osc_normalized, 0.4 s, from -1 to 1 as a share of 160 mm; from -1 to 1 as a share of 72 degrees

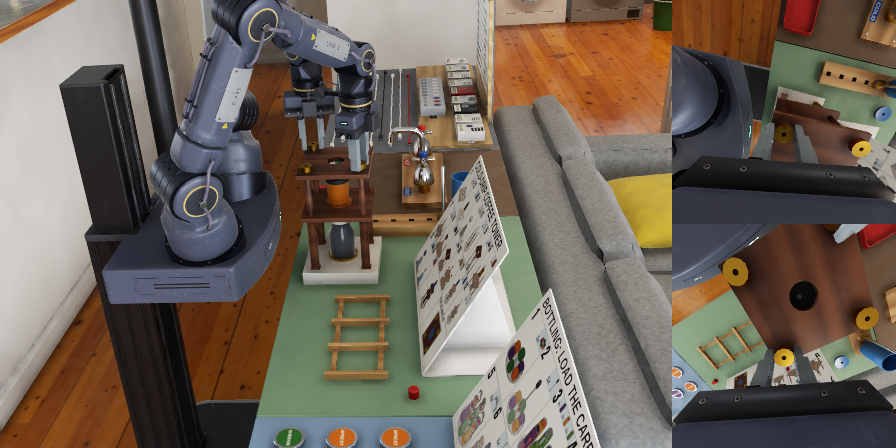R 367 30 288, 0 0 -100, 40 92 0, 27. L 254 150 287, 0 0 -100, 99 12 0, 27. Base. Camera 474 -1479 933, -10 88 -46, 99 7 -7

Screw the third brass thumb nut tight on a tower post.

[0.003, 0.003, -0.006, 0.001, -0.001, -0.699, 0.67, -0.004, -0.004, -0.006, -0.001, -0.002, -0.703, 0.67, 0.000, 0.000, 0.000]
